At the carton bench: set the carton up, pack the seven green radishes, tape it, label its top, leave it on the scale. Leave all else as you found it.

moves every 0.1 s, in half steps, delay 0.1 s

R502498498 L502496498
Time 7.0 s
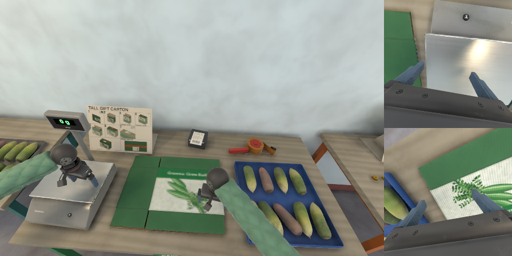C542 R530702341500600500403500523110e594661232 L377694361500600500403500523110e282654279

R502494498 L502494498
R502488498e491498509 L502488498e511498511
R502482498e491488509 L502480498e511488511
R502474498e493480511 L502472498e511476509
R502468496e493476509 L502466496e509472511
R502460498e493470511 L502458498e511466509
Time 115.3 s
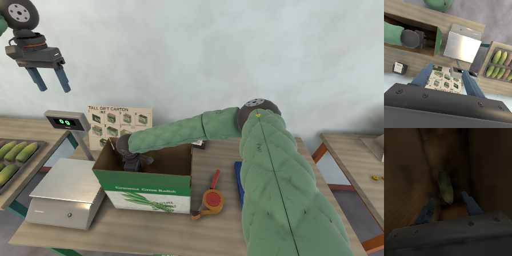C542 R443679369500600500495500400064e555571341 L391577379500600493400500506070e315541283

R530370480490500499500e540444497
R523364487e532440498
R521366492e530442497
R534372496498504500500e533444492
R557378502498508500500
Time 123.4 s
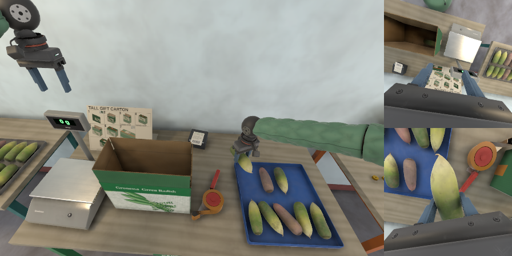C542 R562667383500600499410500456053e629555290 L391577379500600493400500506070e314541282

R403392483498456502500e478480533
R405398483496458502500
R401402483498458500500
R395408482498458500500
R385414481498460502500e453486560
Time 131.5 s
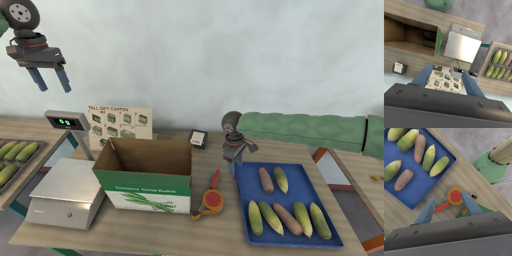C542 R554656355517594472437489423064e629551291 L391577379500600493400500506070e314541283

R603590482492532485500e494526505
R601588484492530485500e489524513
R597584485492528485500
R593580487494528487500
R585574488494526487500
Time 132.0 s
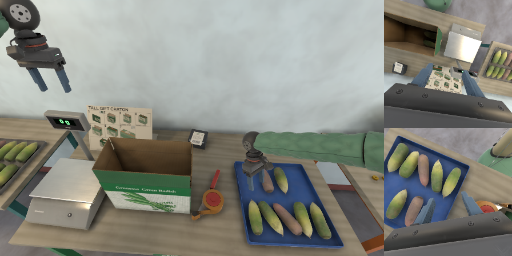C542 R585683351520588458415494448064e630558289 L391577379500600493400500506070e314541283

R575566487495524489500
R561554489497520490500
R551544490497516492500
R534526494497510494500
R514510496
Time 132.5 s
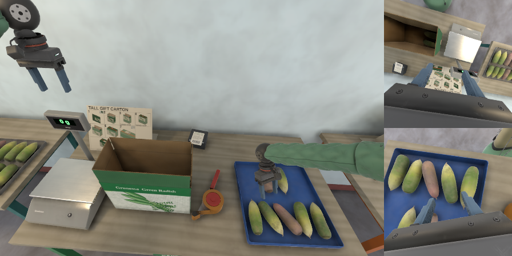C542 R600698349519585450407499463064e628563291 L391577379500600493400500506070e314541282

hold
hold
hold
R501520478502502500503e484512520
R505548457502504500500
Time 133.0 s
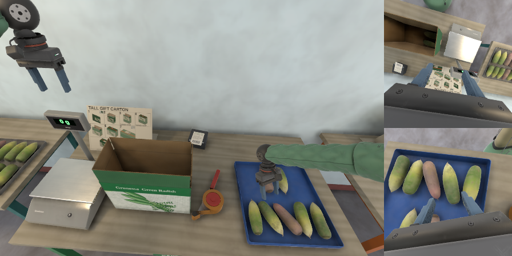C542 R601699349519585451407500464064e627563291 L391577379500600493400500506070e314541282

R508564447500504500500
R509568443500504500500
R510564450
R510556461
R506544469
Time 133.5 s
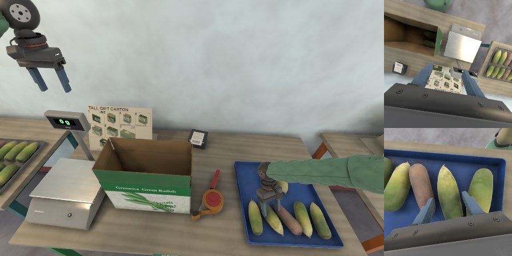C542 R604718335518585450406500467067e626570291 L391577379500600493400500506070e314541282

R505532475e480522518
R502514486
hold
hold
R502496498
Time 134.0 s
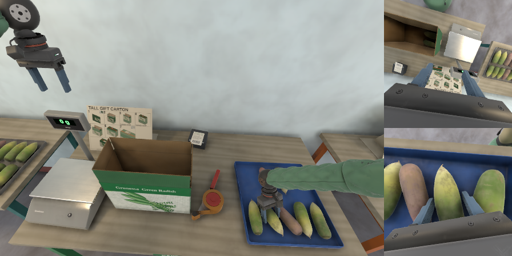C542 R604723332518585450406500467067e625572292 L391577379500600493400500506070e314541282

R500496498500500500497
hold
R500496498500500500497
R500496498500500500497
R500496498500500500497
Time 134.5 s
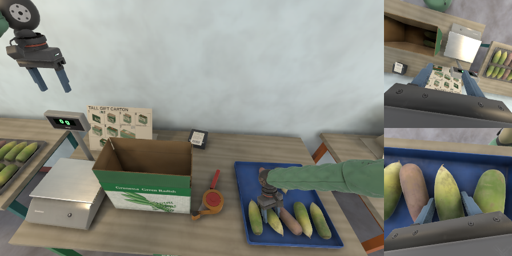C542 R605723332517585450406500467061e625572292 L391577379500600493400500506070e314541282

R500496498500500498497
R500496496500500498497
R498496496502500500497
R498496498502500500497
R500496498500500500500
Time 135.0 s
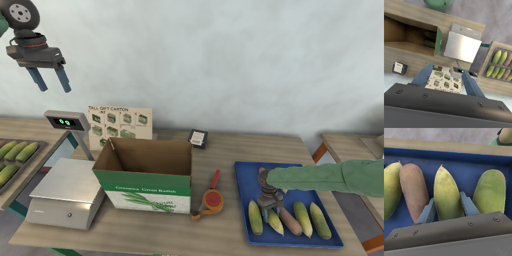C542 R605723332518585451406501467055e625572292 L391577379500600493400500506070e314541282

R500490498
R500464498
R496430498
R486396500500496500500
R472376503500490500500e525454475
